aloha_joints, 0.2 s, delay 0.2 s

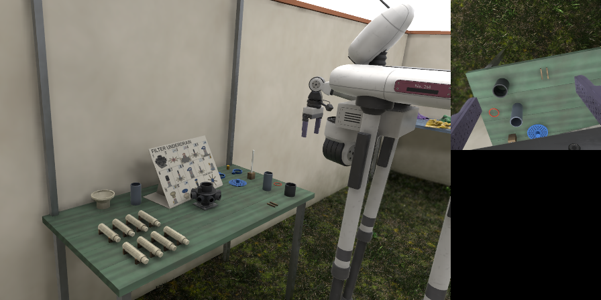R joints 110 104 -65 122 116 -102 19, 494 -254 399, 0 0 -100, 0 100 0, 110. Torso joints 666. Base. Camera -214 1194 744, 62 -74 -28, -75 -66 6
[1.916, 1.822, -1.133, 2.134, 2.026, -1.785, 0.327, 1.00, 0.666, 0.000, 0.000, 0.000]

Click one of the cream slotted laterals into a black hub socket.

[1.905, 1.826, -1.140, 2.130, 2.023, -1.783, 0.332, 1.00, 0.666, 0.012, 0.002, 0.016]
